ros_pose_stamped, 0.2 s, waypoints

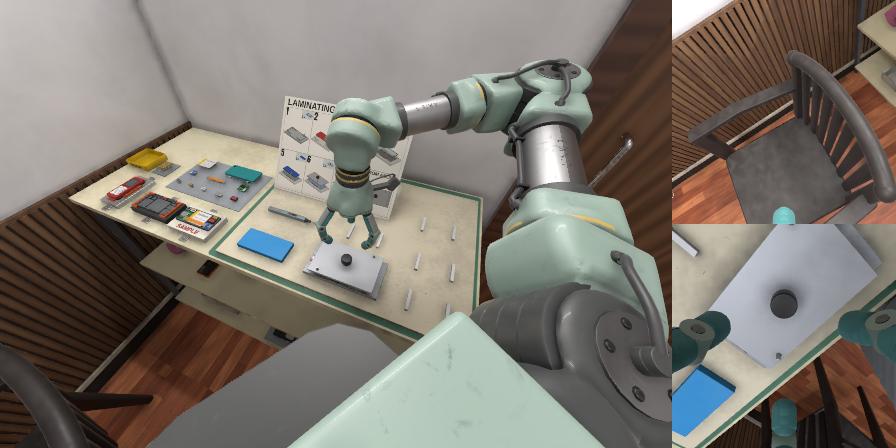R 378 -268 158, 1 0 -100, -72 69 -1, 74, tips 0 -45 147, 39 23 147, -39 23 147. L 353 489 335, 79 20 -58, 35 -92 16, 142, tips 0 82 147, 71 -41 147, -71 -41 147. Base. Head -33 47. Camera 92 -45 575, 57 -38 -73, -55 -83 0
right_pose: {position: {x: 0.3782, y: -0.2682, z: 0.1580}, orientation: {x: -0.393, y: 0.920, z: -0.003, w: 0.004}}
right_gripper: {position: 0.0739}
right_thumb: {thumb_x: 0.0000, thumb_y: -0.0447, thumb_z: 0.1467}
right_index: {index_x: 0.0390, index_y: 0.0226, index_z: 0.1466}
right_middle: {middle_x: -0.0389, middle_y: 0.0227, middle_z: 0.1467}
left_pose: {position: {x: 0.3527, y: 0.4886, z: 0.3349}, orientation: {x: -0.865, y: -0.198, z: -0.460, w: 0.010}}
left_gripper: {position: 0.1421}
left_thumb: {thumb_x: 0.0000, thumb_y: 0.0820, thumb_z: 0.1466}
left_index: {index_x: 0.0711, index_y: -0.0410, index_z: 0.1465}
left_middle: {middle_x: -0.0711, middle_y: -0.0410, middle_z: 0.1465}
base: {forward: 0.0000, left: 0.0000, turn_left: 0.000}
head: {pan: -0.584, tilt: 0.816}

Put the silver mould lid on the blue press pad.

right_pose: {position: {x: 0.3777, y: -0.2683, z: 0.1617}, orientation: {x: -0.393, y: 0.919, z: -0.003, w: 0.000}}
right_gripper: {position: 0.0747}
right_thumb: {thumb_x: 0.0000, thumb_y: -0.0450, thumb_z: 0.1467}
right_index: {index_x: 0.0390, index_y: 0.0228, index_z: 0.1467}
right_middle: {middle_x: -0.0390, middle_y: 0.0226, middle_z: 0.1468}
left_pose: {position: {x: 0.3531, y: 0.4886, z: 0.3351}, orientation: {x: -0.865, y: -0.198, z: -0.460, w: 0.010}}
base: {forward: 0.0003, left: -0.0001, turn_left: 0.001}
head: {pan: -0.576, tilt: 0.812}
